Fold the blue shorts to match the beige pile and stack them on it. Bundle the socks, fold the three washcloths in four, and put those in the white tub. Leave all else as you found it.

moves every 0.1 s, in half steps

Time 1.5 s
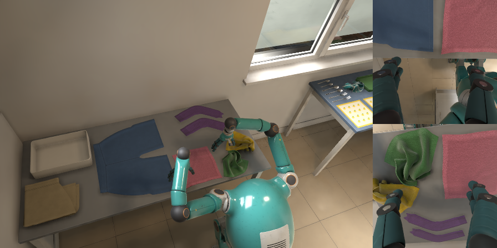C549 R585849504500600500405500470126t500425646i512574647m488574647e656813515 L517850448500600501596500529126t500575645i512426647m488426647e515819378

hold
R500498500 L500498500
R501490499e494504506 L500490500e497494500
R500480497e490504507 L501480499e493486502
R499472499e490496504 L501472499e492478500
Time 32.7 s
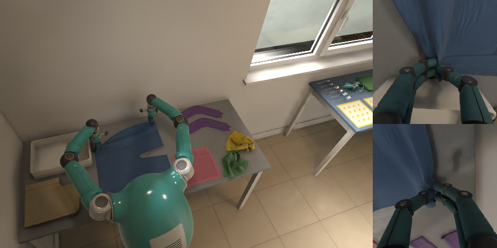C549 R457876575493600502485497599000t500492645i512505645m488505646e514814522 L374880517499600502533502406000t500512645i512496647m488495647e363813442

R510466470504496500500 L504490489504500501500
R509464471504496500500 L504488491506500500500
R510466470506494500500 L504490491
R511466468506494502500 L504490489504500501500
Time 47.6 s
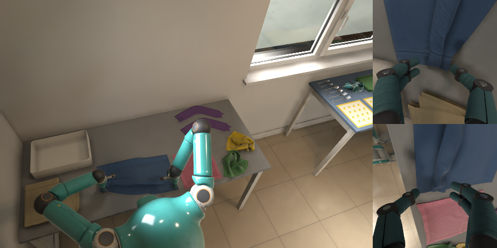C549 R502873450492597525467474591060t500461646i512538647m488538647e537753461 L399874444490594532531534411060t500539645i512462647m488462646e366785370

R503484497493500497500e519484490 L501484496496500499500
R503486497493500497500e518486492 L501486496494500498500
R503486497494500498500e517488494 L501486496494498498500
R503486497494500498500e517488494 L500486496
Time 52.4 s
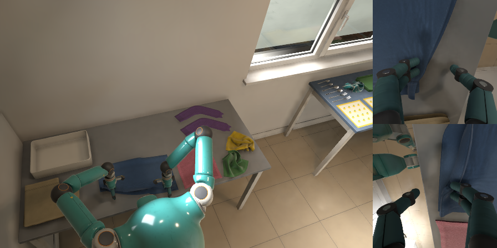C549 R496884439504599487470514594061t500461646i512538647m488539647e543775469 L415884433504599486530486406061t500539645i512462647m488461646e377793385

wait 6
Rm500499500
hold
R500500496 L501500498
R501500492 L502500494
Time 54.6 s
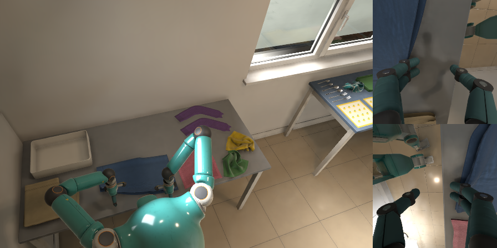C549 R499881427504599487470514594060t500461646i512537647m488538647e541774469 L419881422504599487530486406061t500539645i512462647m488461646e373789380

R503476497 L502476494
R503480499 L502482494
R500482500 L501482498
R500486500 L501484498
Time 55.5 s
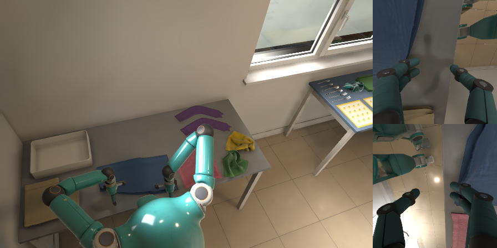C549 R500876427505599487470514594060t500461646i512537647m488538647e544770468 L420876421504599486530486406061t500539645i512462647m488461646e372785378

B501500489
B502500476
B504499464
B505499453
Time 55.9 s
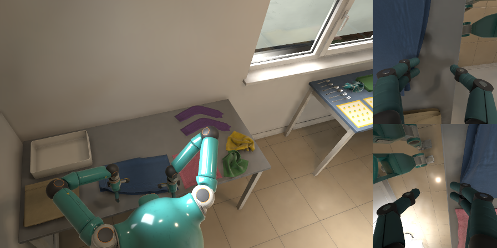C549 R504876427504599487476514596060t500461646i512537647m488538647e551770465 L424876426503599486524486404061t500539645i512462647m488461646e373785387

L501500503 B505499443
B506499435
B507499429
B507498425
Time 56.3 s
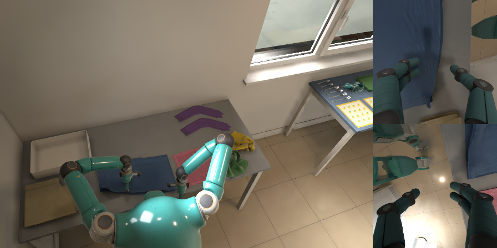C549 R516876426501599486495514599060t500461646i512537647m488538647e569770454 L437876440500599486505486401061t500539645i512462647m488461646e381785411

B507498423
B508498423
R502500498 B507499426
B507499431
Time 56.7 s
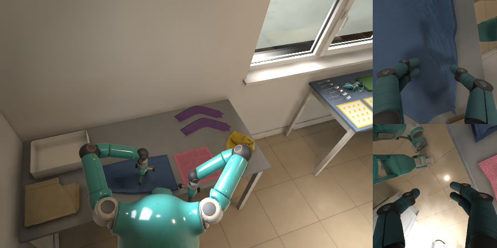C549 R533876421498599486520514597060t500461646i512537647m488538647e589770437 L460876455497599486480486403061t500539645i512462647m488461646e396785438

B506499438
B505499446
B504499456
B503499467
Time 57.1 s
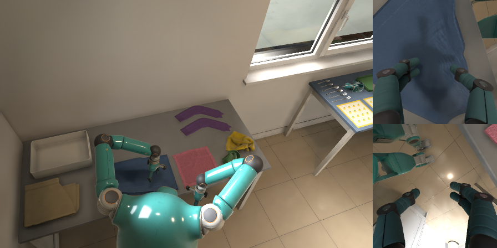C549 R541876416496599487533514593060t500461646i512537647m488538647e601770422 L474876460495599487467486407061t500539645i512462647m488461646e410785455

B502500479
hold
R498500501
hold
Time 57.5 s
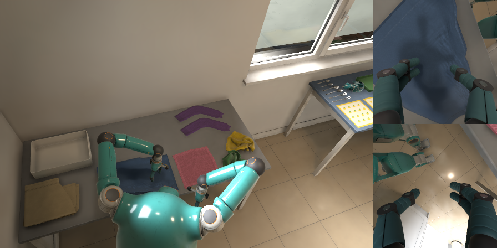C549 R543876415495599487537514592060t500461646i512537647m488538647e603770418 L477876461494599487463486408061t500539645i512462647m488461646e414785459

hold
hold
E508501
E532506
E564512
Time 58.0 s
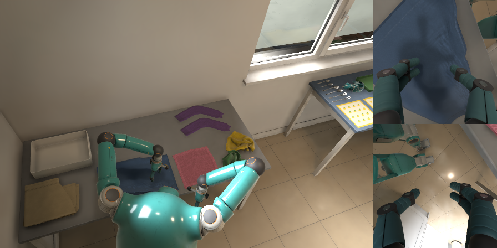C549 R543876415495599487537514592060t500461646i512537647m488538647e603770418 L477876461494599487463486408061t500539645i512462647m488461646e414785459

E591517
E602519
E592517
E563511
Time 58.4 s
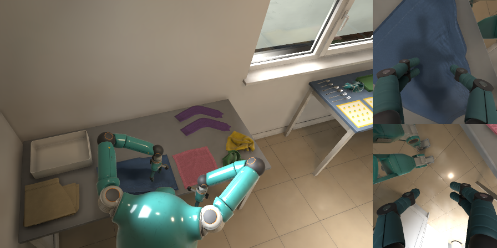C549 R543876415495599487537514592060t500461646i512537647m488538647e603770418 L477876461494599487463486408061t500539645i512462647m488461646e414785459

hold
hold
hold
hold
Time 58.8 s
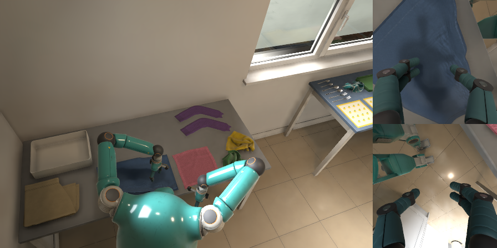C549 R543876415495599487537514592060t500461646i512537647m488538647e603770418 L477876461494599487463486408061t500539645i512462647m488461646e414785459

hold
hold
R497496503500494500500t500503500i500497500m500497500 L501496504500494500500t500497500i500503500m500502501
R494494509502486500500t500511500i500489500m500489500 L502494509502486500500t500489500i500511500m500511501
R490492516504478501500t500508500i500493500m500492500 L503490513504478501500t500488500i500511500m500512500
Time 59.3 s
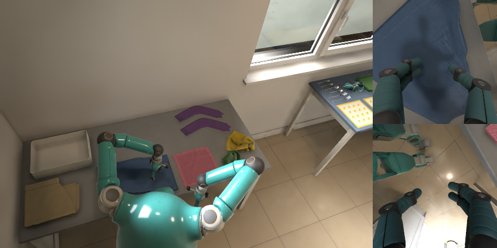C549 R542875416496599488530513594048t500467646i512532647m488533647e602769419 L477875462495599487470487406049t500533646i512468647m488467647e414785459

R490490518504474501500t500508498i500494499m500494499 L502490517504474501500t500496499i500503499m500503499
R487486521504470501500t500503500i500497500m500497500 L504488519504470501500t500486496i500511497m500510497
R484486523504466501500t500507499i500495499m500495499 L505486522504466501500t500496499i500504499m500503499
R485486521504466501500t500517495i500486497m500486497 L505486522504466501500t500488497i500510498m500510498
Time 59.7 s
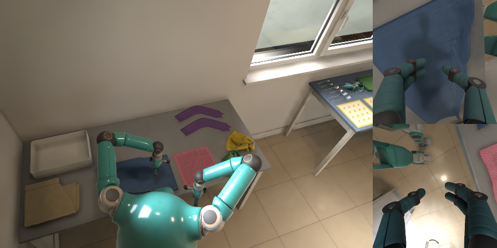C549 R539872420498599490507510599035t500474645i512526646m488527646e598767421 L478872466497599489493489401030t500523644i512476645m488475645e413784458

R484488523504466501500t500503500i500498500m500498500 L505488522504466501500t500501501i500500501m500499501
R484488523504466501500t500495502i500502501 L505488522506464499500t500505502i500497501
R485490521504466501500e477486511 L505488522506464499500
R483490521504464501500m500502501 L505490522506466501500i500497501
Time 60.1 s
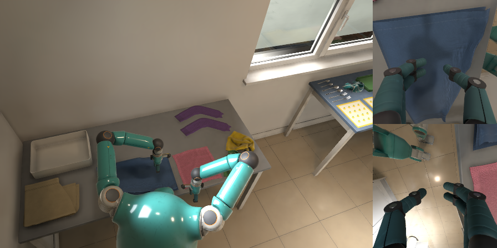C549 R536870424499600492485508599033t500474645i512525646m488525646e594764423 L479870471499600492516492402033t500525645i512476646m488475646e413782458

R483490521504464501500 L505492522504466501500e508488500
R483492521504466501500 L507492522504466501500
R482494522504466501500 L507492520504466501500m500500501
R483496521504466501500 L506496520506466501500
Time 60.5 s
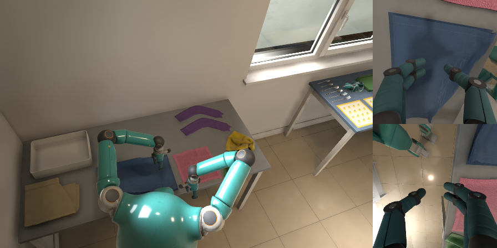C549 R532868430501600495456504590035t500473646i512525646m488526647e590763425 L481868476500600495543495410036t500527645i512474647m488474647e415780458

R483494521504466501500 L505496522506466501500
R483494521504466501500 L505496522504464501500
R483496519504464501500 L506496520504464501500
R483498521503464503500 L507498520506466501500
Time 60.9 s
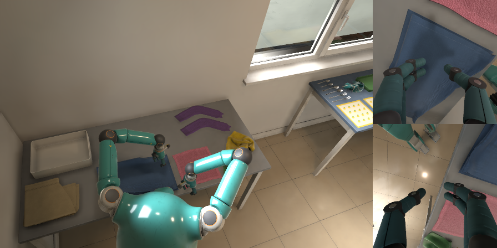C549 R528867434501600499434502575035t500473646i512525646m488526647e587763427 L482867480500600498566499425036t500527645i512474647m488474647e417780459

R483500521503466503500 L507498522506466501500
R481500518503466503500e484498508 L507500522504466501500
R481500518503466503500 L507500522501466502500
R481502518501466502500 L507500520501466502500
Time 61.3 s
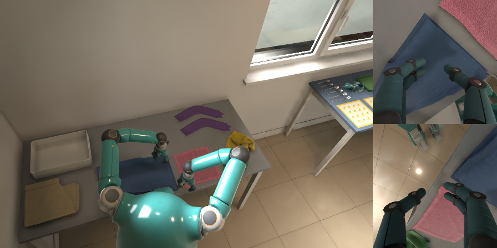C549 R524867438499600501417499556035t500473646i512525646m488526647e584763429 L484867485499600500583501444036t500527645i512474647m488474647e420780460

R483502519501466504500 L507500520501466502500
R481502518501464504500 L507502520501464504500e524498502
R479502518501464504500 L507504522503464505500e526498502
R479504518499466504500 L507504522503466503500e524502504
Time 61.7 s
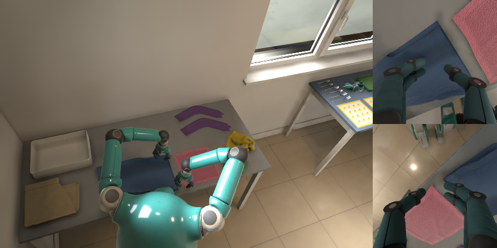C549 R519867442496600501405496532035t500473646i512525646m488526647e582765430 L485867490496600500595504468036t500527645i512474647m488474647e425780460

R481506518500466502500 L506506520501466502500
R479506518501466502500 L507504520501466502500
R479504518501466504500 L509504523501466504500
R479506518501464504500 L509508521501466504500
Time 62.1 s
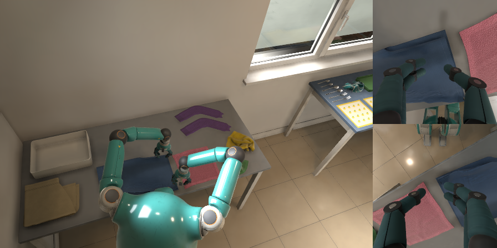C549 R515869446493600499400493507035t500473646i512525646m488526647e580768433 L487869494493600499600507493036t500527645i512474647m488474647e430782461

R480508516501464504500 L507508520501466502500
R477508517501466504500e483512510 L505508522501464502500
R477510517501466502500 L507508522501464504500
R480510514501468502500 L508508518503468505500
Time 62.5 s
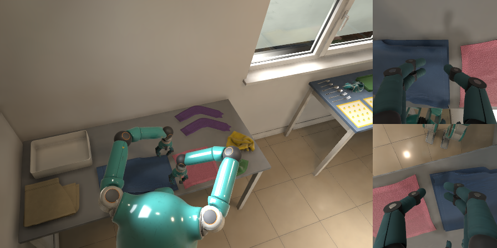C549 R510871449491600498402491481035t500473646i512525646m488526647e577771435 L489871499491600498598509519036t500527645i512474647m488474647e435785461

R483508512501472504500 L506508516503472503500
R485506511501478502500 L505506514501478502500
R488506507500482502500 L505506512500484500500
L502504507500492500500
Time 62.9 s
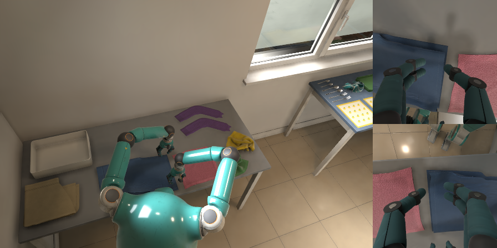C549 R507872451490599497407489466035t500473646i512525646m488526647e575775436 L490872502490599497593510534036t500527645i512474647m488474647e439787461

hold
R500500500502500500500
hold
hold
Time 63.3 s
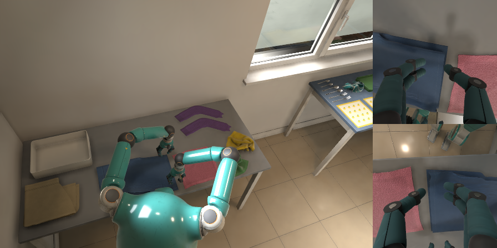C549 R507872451489599497407489466035t500473646i512525646m488526647e575775436 L490872502490599497593511534036t500527645i512474647m488474647e440787461

R500504500 L502504500
R500508500 L504508499
R500512498 L509512498
R502514499 L508514500
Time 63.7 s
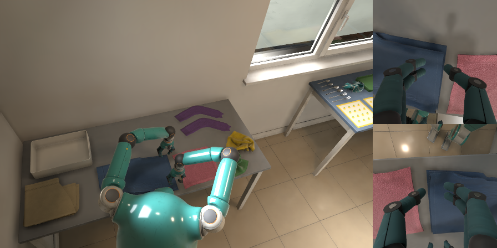C549 R507874451489599497407489466035t500473646i512525646m488526647e575776437 L491874501490599497593511534036t500527645i512474647m488474647e441788461

R502518499 L508518500
R500522498 L509520498
R500522498 L509522498
R500520498 L506522499
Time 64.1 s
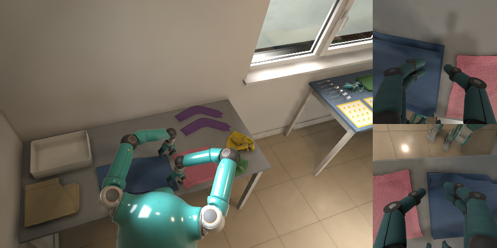C549 R507878451490599497407489466035t500473646i512525646m488526647e575779437 L492878501490599497593511534036t500527645i512474647m488474647e443792461

R502522499 L504522499
R502524500e491510504 L504522499
R500524500 L502522500
R498520500 L500522500
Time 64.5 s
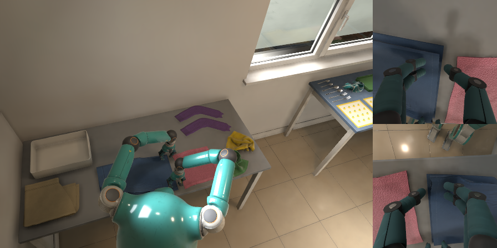C549 R507883451489599497407489466035t500473646i512525646m488526647e573781438 L493883501490599497593511534036t500527645i512474647m488474647e445795461

R500520500 L500522500
R502518500 L500520500
R502516500 L500514500
R500512500 L500510500
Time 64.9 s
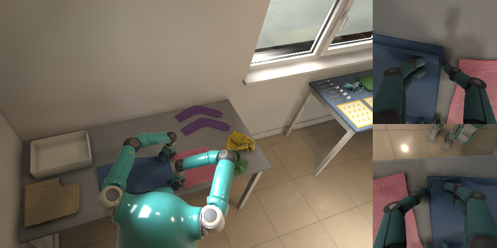C549 R508887451489599497407489466035t500473646i512525646m488526647e573784439 L493887501490599497593511534036t500527645i512474647m488474647e446798461

R498506500 L500506500
hold
hold
R498504500498500501500t500504500i500497500m500496500 L498502501500500502500t500496500i500504500m500505500
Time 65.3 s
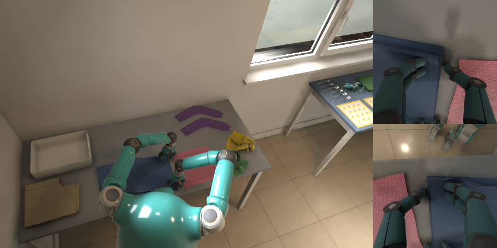C549 R508887451490599497407489466036t500473646i512525646m488526647e573784439 L493887501490599497593511534035t500527645i512474647m488474647e446798461

R497504497497500503500t500505500i500496500m500495500 L496502501499500504500i500505500m500506500
R495504497498500508500i500496500m500495500 L494502499499500506500t500496500i500505500m500506500
R495504497498498508500t500505500i500496500m500495500 L494502499499500506500t500496500i500505500m500506499
R493504496496498507500t500505500i500496500m500495500 L494502499497500505500t500496500i500505500m500506499
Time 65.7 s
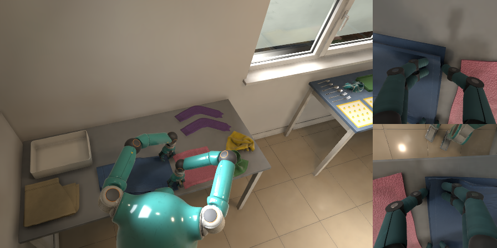C549 R507887450486599496407486465026t500478645i512521646m488520647e574785438 L492887501486599496593514534024t500522645i512480647m488481647e447798460

R493504496496500507500t500505500i500496500m500495500 L494502499496500507500t500496500i500505500m500506500
R494504499496500507500t500505500i500496500m500495500 L494502499498500508500t500496500i500505500
R495504497496500507500t500505500i500496500m500495500 L494502499499500506500t500496500i500505500m500505500
R493504496t500504500i500496500m500494500 L492502498497500505500t500496501i500505500m500505500
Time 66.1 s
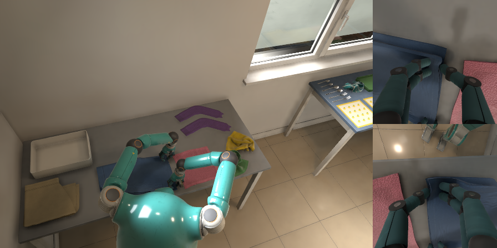C549 R506887450482598494408481466015t500483645i512516646m488515647e576787438 L491887500482598494592519534015t500518645i512485647m488487647e449799460

R493504496499500506500t500504500i500496500m500494500 L492502498497500505500t500496501i500506500m500505500
R493504496496500507500t500504500i500496500m500494499 L494504499498500508500t500495500i500506500m500505500
R495504497496500507500t500504500i500496500m500494499 L492504498498500508500t500494500i500506500m500506500
R495504497496500507500t500504500i500495500m500494499 L492504498497500505500t500494499i500507499m500506499
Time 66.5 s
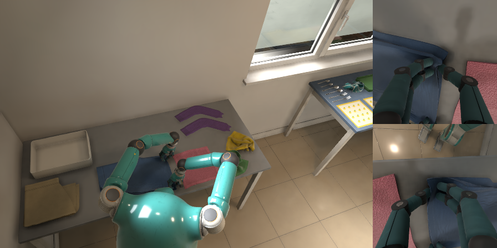C549 R505887450478597492409477466006t500487645i512512646m488508646e577788437 L490887500478597492591523534007t500514646i512488648m488491647e452800459

R493504496496500507500t500504500i500495500m500495500 L492504498497500505500t500499499i500508499m500507499
Rt500504500i500495500m500496500 Li500508499m500507499
Rt500504500i500495500m500495500 Lt500499499i500503498m500507499
R498504500t500499501i500495500m500494500 Lt500492497i500507496m500505497
Rt500499500i500494500 Lt500480491i500516492m500513492
